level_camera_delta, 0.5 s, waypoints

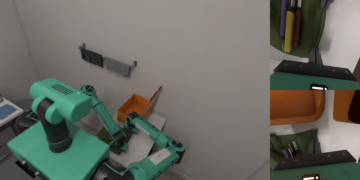R 71 1049 768, 0 100 0, 91 0 -42, 2. L 3 1047 633, 8 98 18, 91 1 -42, 2. Base. Camera 1063, 6 61 79, 99 -10 0

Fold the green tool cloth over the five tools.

R506498495501500501501 L505499496501501499501 B500500500
